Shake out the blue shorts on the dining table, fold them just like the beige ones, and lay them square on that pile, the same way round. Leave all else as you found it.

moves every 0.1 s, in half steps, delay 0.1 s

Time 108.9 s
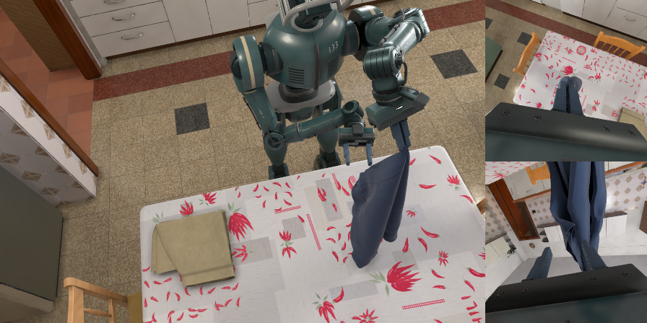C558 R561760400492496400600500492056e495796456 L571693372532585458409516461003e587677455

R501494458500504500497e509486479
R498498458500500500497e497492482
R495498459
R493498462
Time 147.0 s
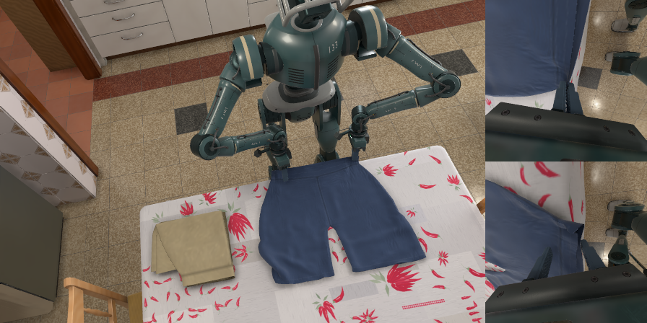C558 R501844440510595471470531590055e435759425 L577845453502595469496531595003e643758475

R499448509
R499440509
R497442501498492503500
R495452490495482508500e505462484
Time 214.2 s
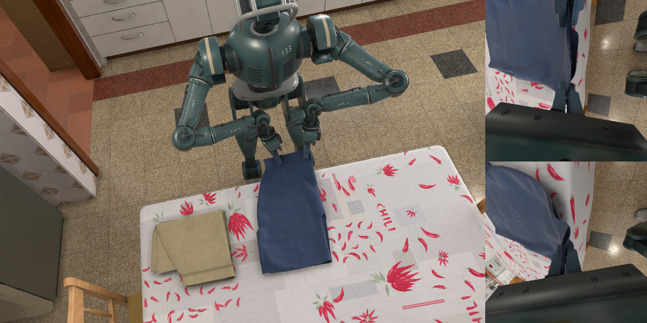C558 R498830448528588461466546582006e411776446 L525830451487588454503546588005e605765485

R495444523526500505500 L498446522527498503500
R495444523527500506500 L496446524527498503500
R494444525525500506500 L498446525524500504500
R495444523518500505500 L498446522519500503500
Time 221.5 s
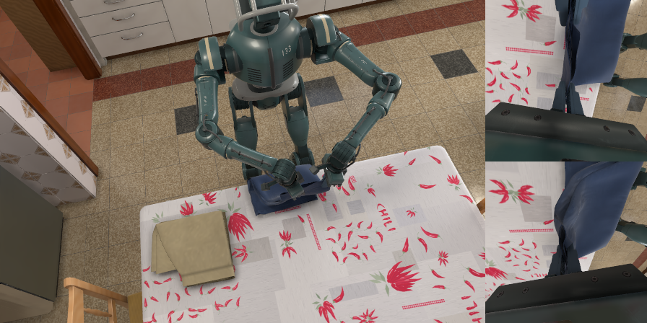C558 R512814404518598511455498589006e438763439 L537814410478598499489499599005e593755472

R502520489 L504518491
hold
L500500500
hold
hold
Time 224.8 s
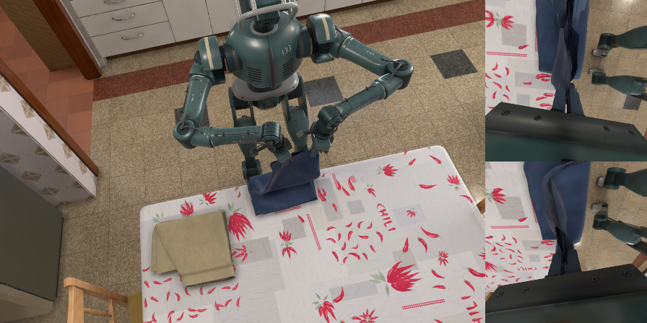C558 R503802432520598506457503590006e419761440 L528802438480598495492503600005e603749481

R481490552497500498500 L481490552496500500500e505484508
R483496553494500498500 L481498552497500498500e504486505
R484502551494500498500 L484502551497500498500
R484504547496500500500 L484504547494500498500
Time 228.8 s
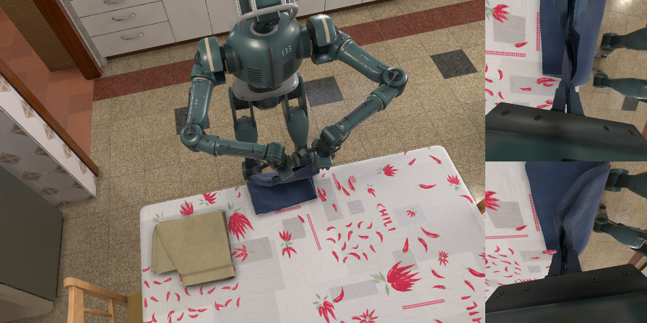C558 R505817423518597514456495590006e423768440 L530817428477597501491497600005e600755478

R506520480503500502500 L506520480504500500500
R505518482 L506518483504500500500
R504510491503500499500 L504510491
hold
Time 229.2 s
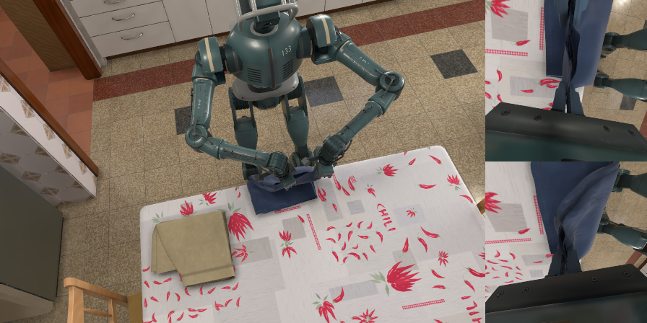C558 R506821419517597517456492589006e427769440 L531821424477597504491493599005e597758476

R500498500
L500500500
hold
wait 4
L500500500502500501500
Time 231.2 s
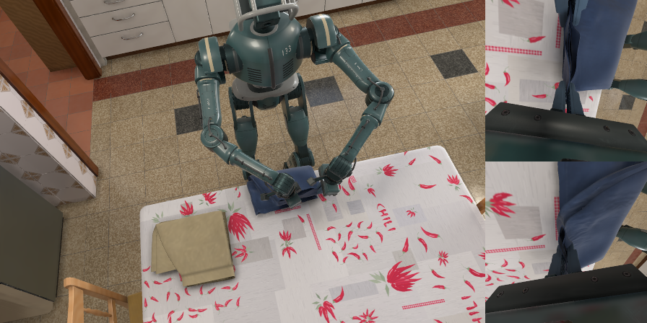C558 R510832406515597521455488588006e440771440 L535832412475596510491488599005e589764470

R508526472504500500500 L510524470503500499500
R506522475 L509520475
R504518479502500501500 L506518480
R504512483 L504514486
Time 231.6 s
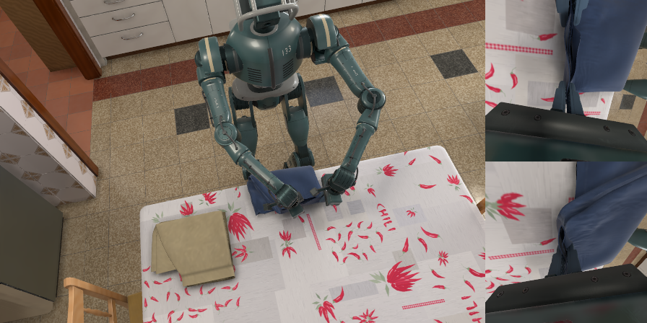C558 R511837400515596524455485588006e453772443 L537837406474596512491486599005e582768467

R503506492 L503508492501498498500
hold
L500500500502500501500
hold
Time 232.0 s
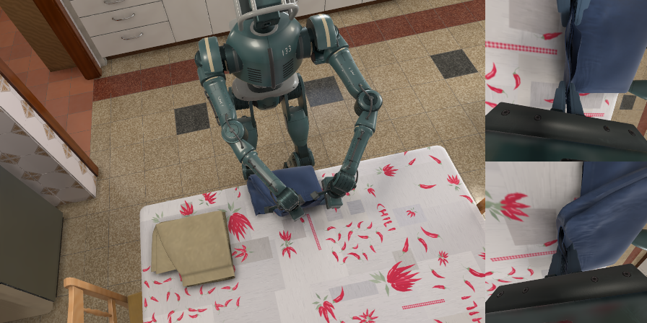C558 R512838399515596524455485588006e459771444 L537839404475596512490485598005e579769466

hold
R498502499500500500503 L500500500500500500510
R498502499500500500516 L500500500498500499518
L501498498
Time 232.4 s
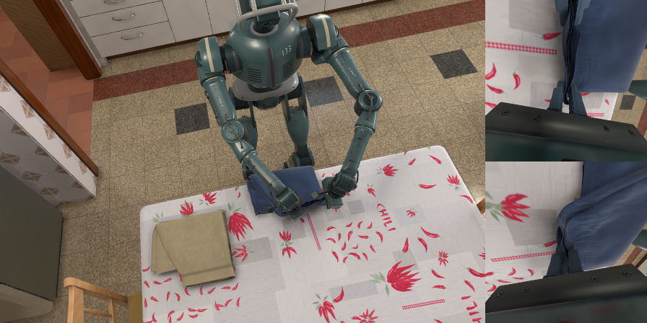C558 R512839398515596524455485588014e459771444 L537839404474596512490485598016e579769466

R501498498500502500522 L502496497498500499520
R502496494497502501500 L500494496497500498500
R503490492492500497523 L500492493492500497522
R504478491484498495500 L502478489486500496500e522478507
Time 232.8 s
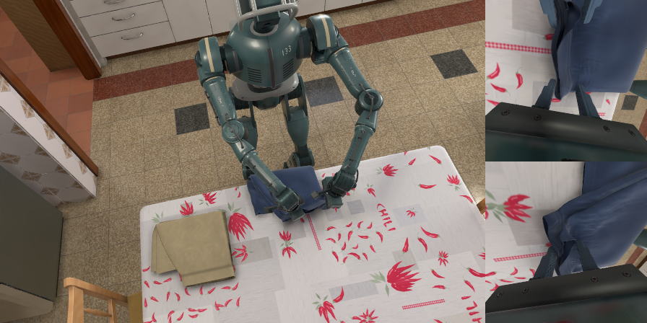C558 R512838397515596522456487589044e459771444 L537838404475596510490488599044e579768466

R500462488478500493512 L502462489478500493512e534466510
R499440490473502494500 L498440492472500492500e542460515
R495426492470502495504 L499426494472500489504e540454516
R488430497471502500500 L502430501476500485500e528450511
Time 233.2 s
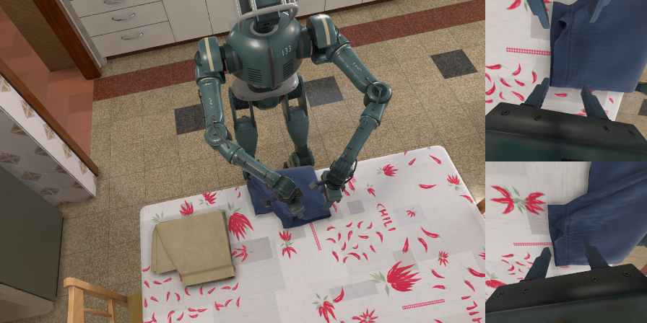C558 R512828395519598504456505590065e444769440 L537827401481598492490506599065e586762468

R478440500476506508503e453462491 L505444508484500480503
R473454504479508510500e461462494 L504456512489500481500
R470462507483506508500e464472496 L504462517492500483500
R470470507486504507500 L504470517493500486500
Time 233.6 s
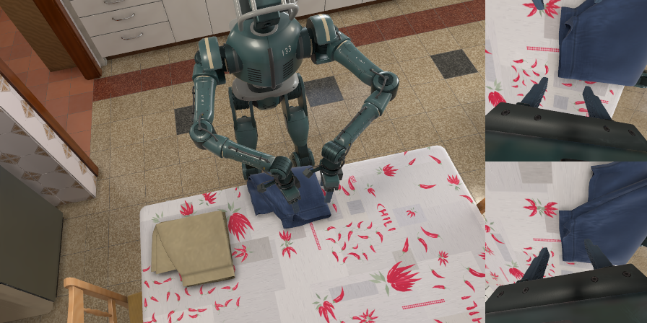C558 R507816395514598485459520589068e433761438 L538815403495598480492520598068e590752470

R475476505488504507500 L503478514493500488500
R485488505 L502488508
R494496501499500502503
hold
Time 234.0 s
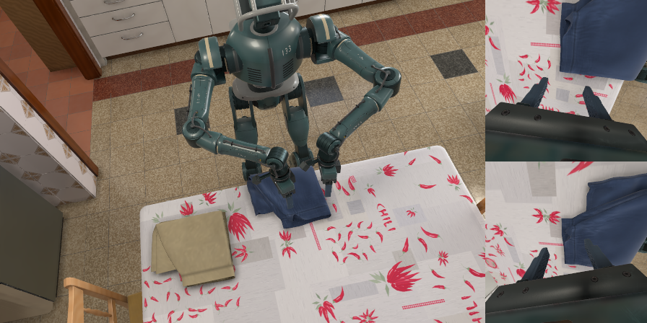C558 R502811396510597478460524589068e427758438 L539811405502597476493524597068e592748471

hold
hold
hold
B497498500
B486493500
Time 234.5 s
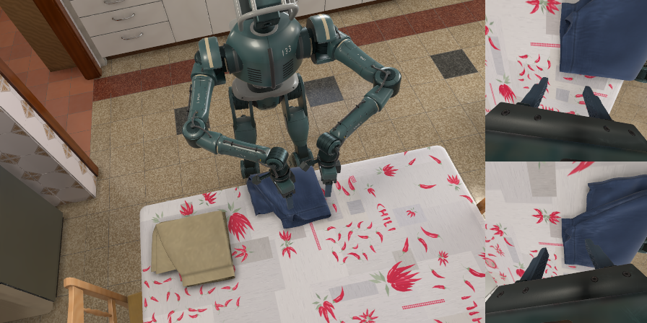C558 R502811396510597478460524588071e427758438 L539811405502597476493524597068e592748471

L499498502 B471487500
B459481501
B454478501
B455478500
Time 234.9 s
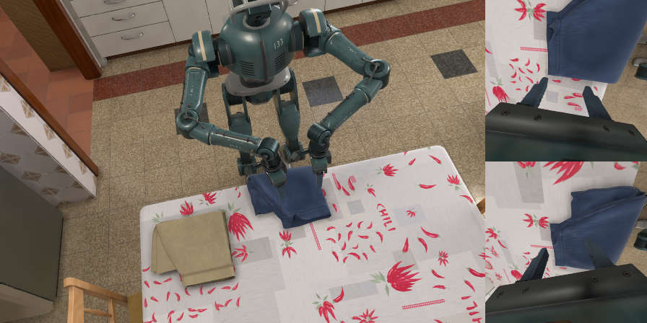C558 R494811409510597478460524588071e420758448 L530811418502597476493524597068e585748481

B461482500
B472488501
B487494500
hold
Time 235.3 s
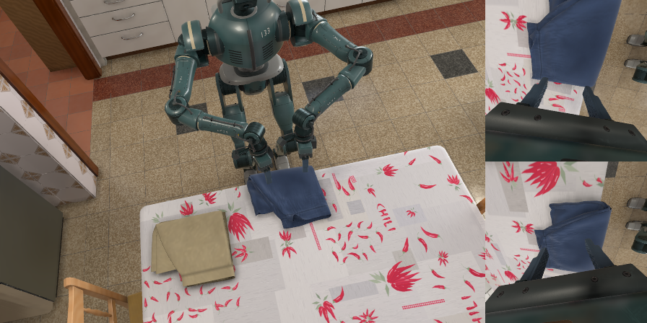C558 R484811423510597477460525588071e409758464 L521811432502597476493524597068e574748497

hold
hold
hold
hold
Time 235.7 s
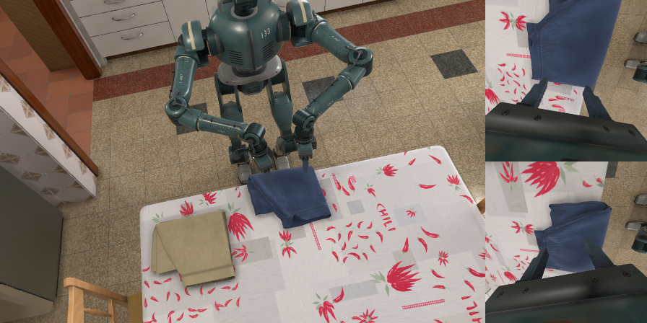C558 R484811422510597478460524588071e409758464 L521811431502597476493524597068e573748497

hold
R493506515492502497500 L500506514493500500503
R486510529484504495500 L499510531484500499504
R482512536481504493500 L499512538479500499500
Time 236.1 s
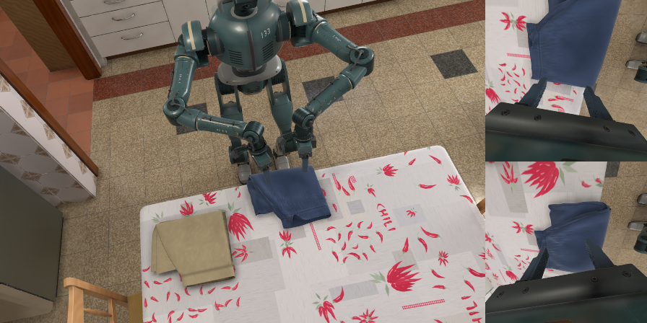C558 R483812424511596474461528588071e407758464 L521812433502596472493528596072e575748498

R482512536481502493503 L501514536479498499500
R482518536481504493500 L501518539479498499500
R481520537479504491500 L500520540478500498503
R480520539475504491500 L499522542475500498500
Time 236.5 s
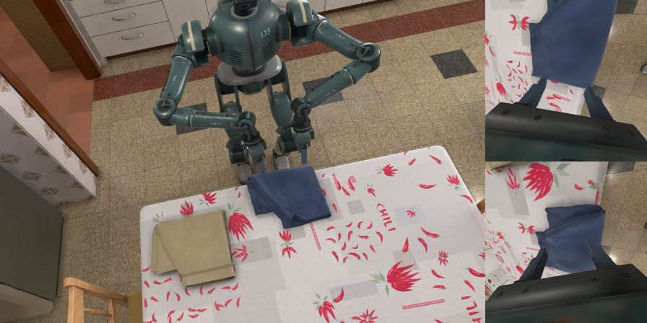C558 R479816432515590459466544583074e397761467 L521815442504590456493544590075e581749504

R478524541473506490504 L499524542472500499500
R480528542472506489500 L499528542471500498500e519526519
R481530540470506488500e476536518 L499530542468498498505
R482532536469506489500 L498530539468498498500
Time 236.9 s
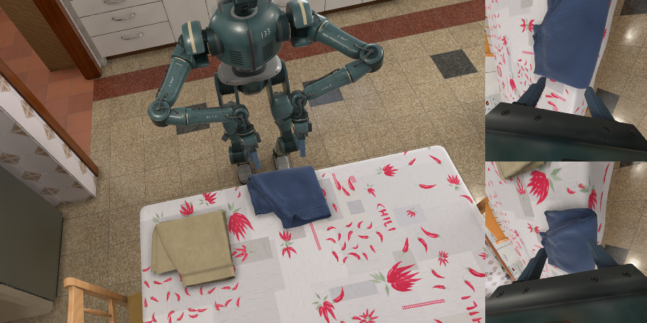C558 R474821441520578440474563573078e388768470 L521821451506578437494563578079e586755508

R484532532467506488503 L499532535466498497500
R487536532467506488500 L498536532464498496500
R488536530466504490500 L495536530464496496503
R489538528465504492500 L496538528466496497500
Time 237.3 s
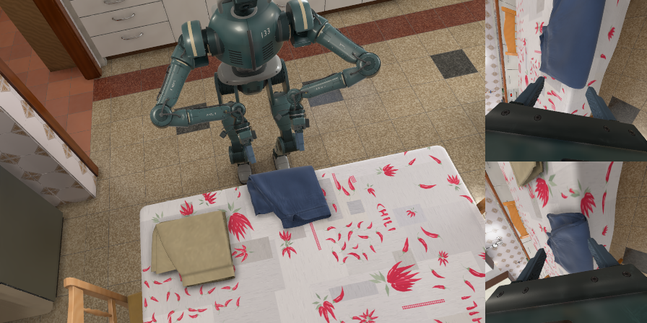C558 R471829449523559422483581556081e386778475 L521829459509559419494581558083e586767511

R491540525468504491503 L498540525466496497500
R494540520469504492500e516546520 L499540521467496496500
R493540515469502492500e520542517 L497538515470496495500
R496538509472502492500 L497536508472498496500e478560519
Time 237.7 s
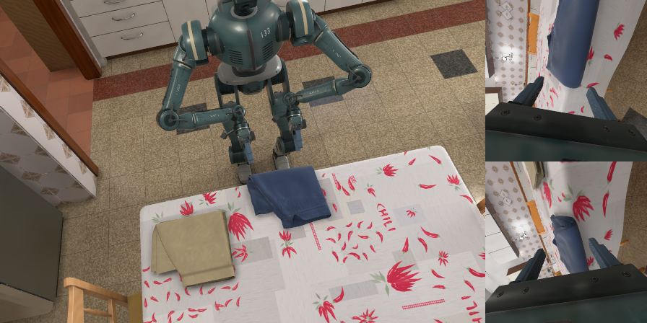C558 R469838454524536410490593535084e388790480 L520838465513536408495593536083e581782513

R498534503475502494500 L499534502473498497503e482560531
R500530500477502495500 L501532498478498498500e484552532
R501532498480500494500 L499532497481500497500e484544528
R500532496482500495500 L500532496481500497500
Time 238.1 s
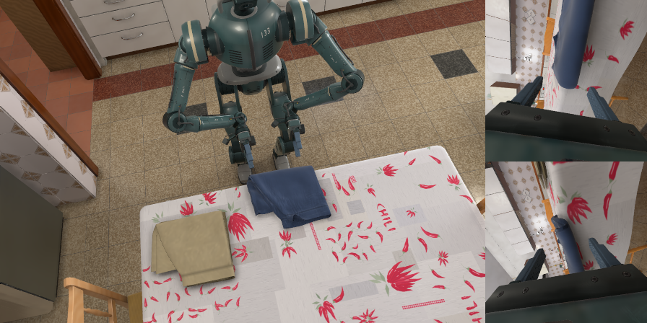C558 R469845455524517405496598517084e392798484 L520845465515518403497598518086e577794518

R499528494483500496500 L502528494482500498500
R500516496489500498500 L502516497489502498500
hold
L500500500
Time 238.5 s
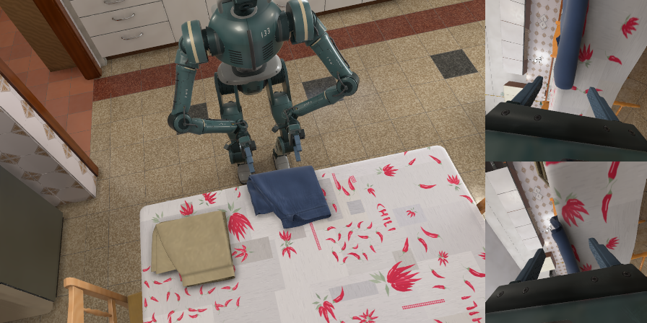C558 R469850454525507403498600506084e396803487 L520850464514507401499600507086e573800521

hold
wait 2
R501500498 L501500498
L501500498500498500500
L501500498
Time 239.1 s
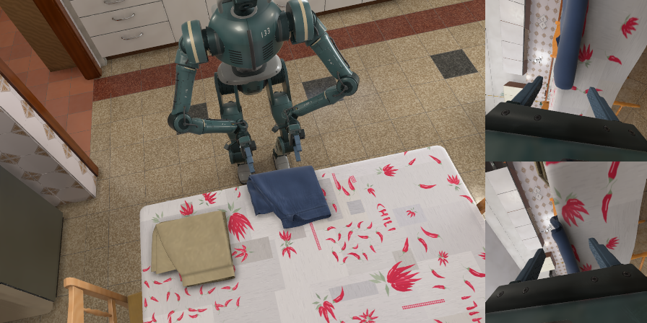C558 R469850454524507403498600507084e396803487 L520850464514507401499600507086e573800520

hold
hold
R506500487 L504500486500500500497
R511498472500498500500 L508500469
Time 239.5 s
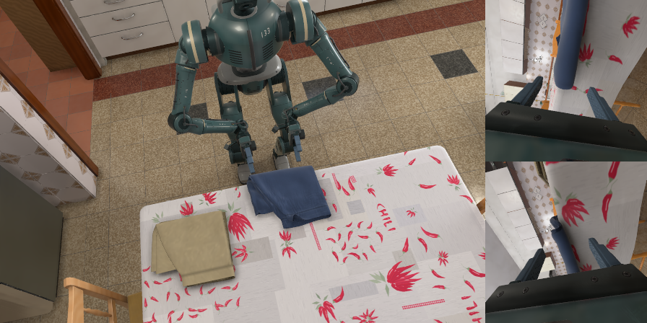C558 R469850454524507403498600507084e396803487 L520850464515507401499600507086e573801520

R514496464 L510500459
R514498464500498500500 L511500457
R518496461500498500500 L510500454500498500500
R519494460500498500497 L510500454e495490482
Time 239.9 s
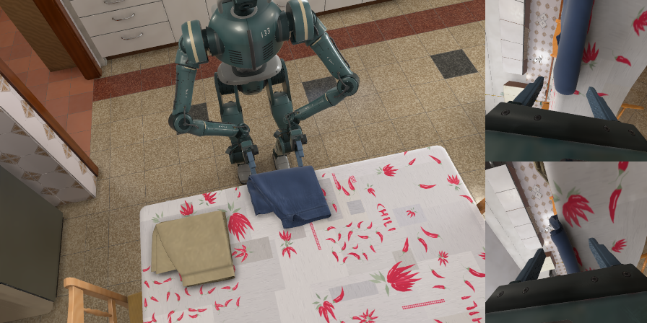C558 R472849447526507404498600507084e398801485 L522850456515507401499600507083e573799519

R517494463 L510498459500498500497e495490482
R514494471500496500489 L510498466e496492488
R509492479 L507496478500498500490
R504492491500498500480 L504492491500498500472
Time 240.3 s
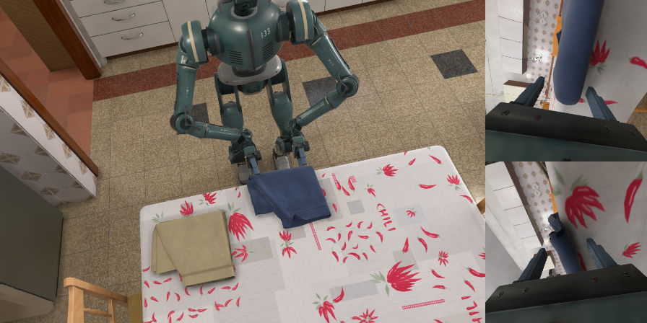C558 R475848439527507404498600506072e400799483 L525850447517507402499600507080e572797515

R500490500 L499484502
R500490504500500500474 L497478508500500500474
R500494504e502494494 L499484509
R499498502500500500482 L498494506500500500482
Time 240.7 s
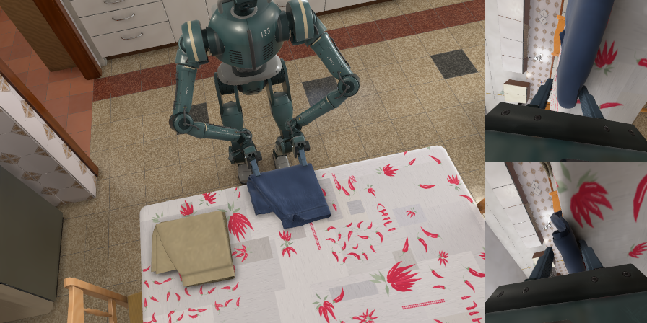C558 R476846438528507404498600506046e399798482 L525846446517507402499600507046e573796515

L498500503
R499502502 L498504503
R501502503500500500490 L501504503500500500490
R502502501500500500490 L500502500500500500490
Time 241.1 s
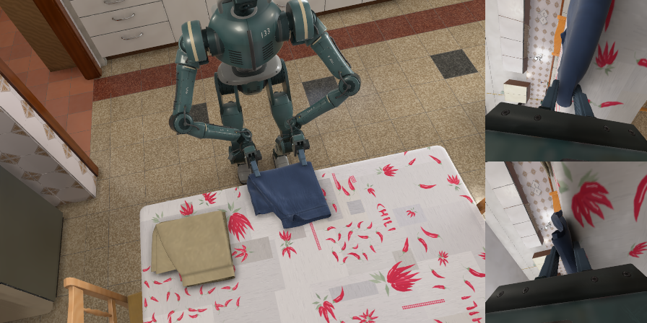C558 R476846438528507404498600506028e399797481 L524846447517507402499600507028e573796516

R500500500500500500491 L500500500500500500490
R500500500500500500491 L500500500500500500491
R500500500500500500495 L500500500500500500494
R500500500500500500495 L500500500500500500494
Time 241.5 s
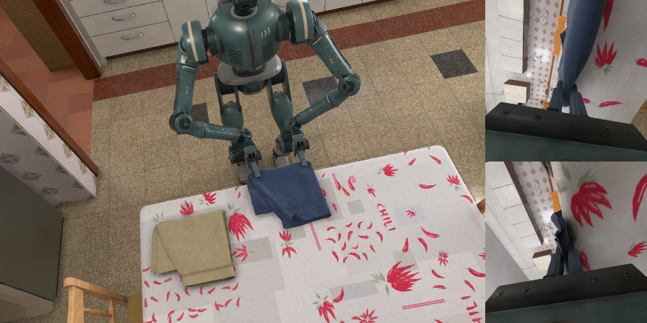C558 R476846438528507404498600506010e400798481 L524846448517507402499600507012e573796516

L500500500500500500494
hold
hold
L500500500500500500494
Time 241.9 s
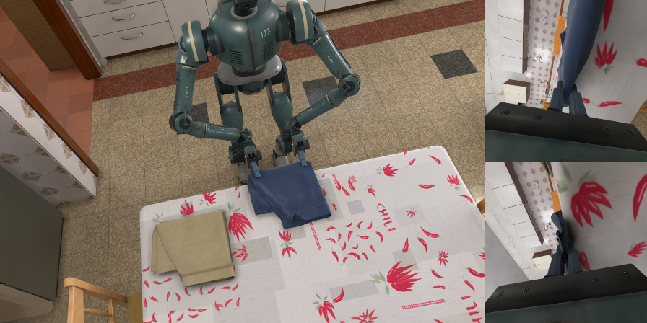C558 R476846438528507404498600506008e400798481 L524846448517507402499600507011e573796516

L500500500500500500494
L500500500500500500494
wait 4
R500486496511500502500 L502486497508500503500
R502474494518500505500 L502472494517500504500
R503468492520500506500 L503466492521498504500
R503466492523500505500 L501468491521498504500
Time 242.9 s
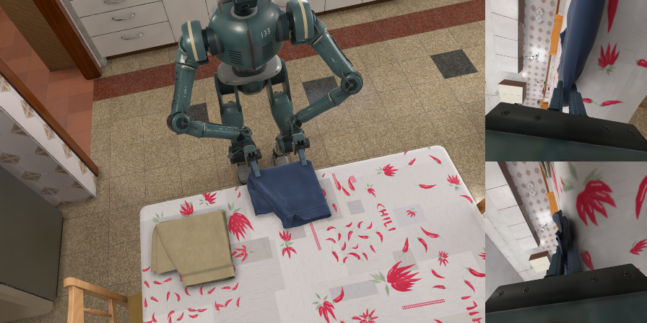C558 R476843438528514405496599514008e397795480 L525843447517514403497599514011e576793516

R502464489523500505500 L502466489521500504500e523460491
R502464489523500505500 L502462489521500504500
R503462488521500504500 L503460488520500506500
R504458483521500504500e490456482 L504458486520500506500
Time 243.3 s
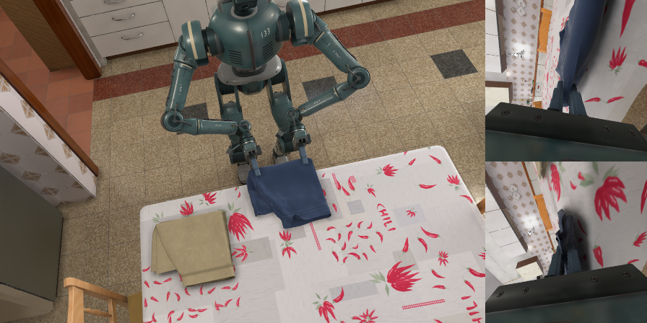C558 R476836436527531409492595530008e393787476 L525836445517531406493595530011e581785514

R505456482521500504500e494450480 L505456482521502504500
R504452479523500505500 L504454479521500504500
R504452476523500505500 L504452476523500505500
R505450474525502506500 L506450473523500505500
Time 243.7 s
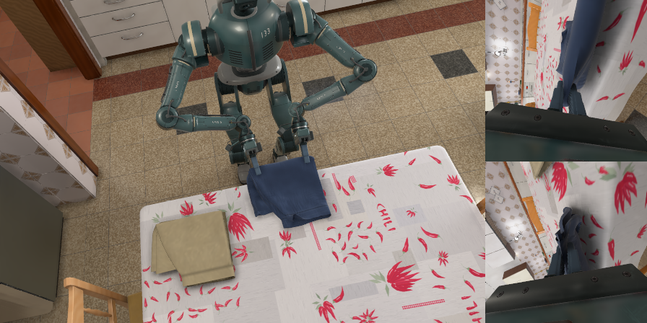C558 R477826432526547416489588546008e391777472 L526826441516546413490589545010e585775513

R506448473525500506500 L507448471523500505500
R507446471525500506500 L507446471526500505500
R505446470526500507500 L507446471526500505500
R507446471526500505500 L507446471523500505500
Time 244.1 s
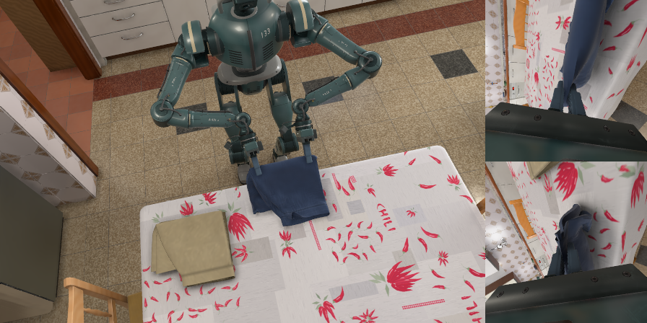C558 R478814425523563425485578561008e391765469 L527815435513563423486578561009e586764510

R507444471521502504500 L506446468520500506500e496454488
R505444470518502505500 L507444467518500505500e489452484
R506446468517500504500e520456491 L507446467517500504500
R504448467517500504500 L507448467515502503500
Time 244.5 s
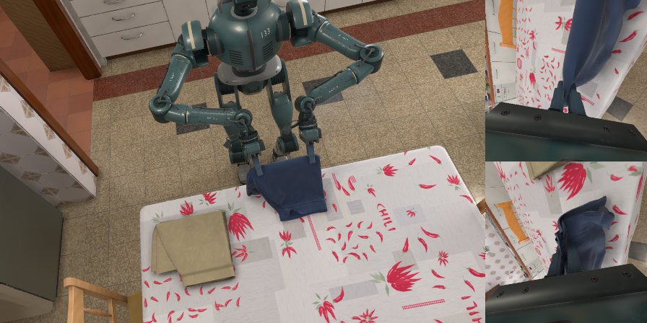C558 R480802419520575437482566573007e394756467 L529802428510575435483566573009e585754507

R504448467517502504500 L508448465515500503500
R505452470515502503500 L507450467515500503500
R505452470513502501500 L506452468513500501500
R504454472514502504500 L506454468511500502500
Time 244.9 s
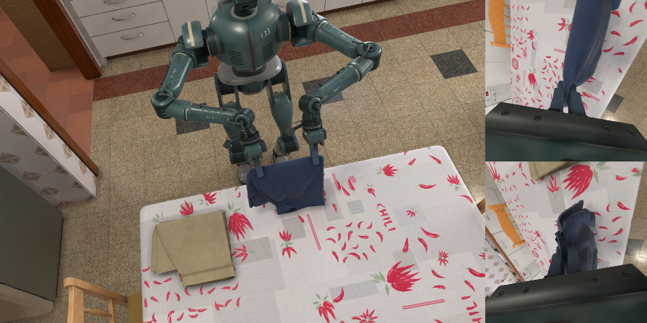C558 R481791412518583447481556581007e399748465 L530791420507583445482556581009e581747503

R503456473512500503500 L508456469511500502500
R504458476511500502500 L507458471511500502500
R501460477509502501500 L505460474509502501500
R502460478506502502500 L504460476506502502500
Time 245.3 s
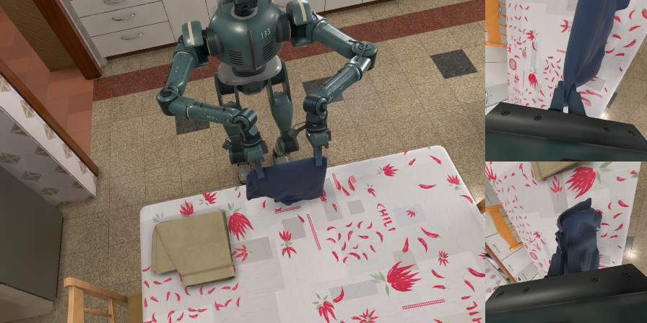C558 R482781406516588455481547586007e406743464 L531781414505588453481548586009e575743499

R503462481506502502500 L505462477504500500500
R503464481506502502500 L505462477504500500500
R501464479506502502500 L504464476504502500500
R501466484 L504468479503502499500
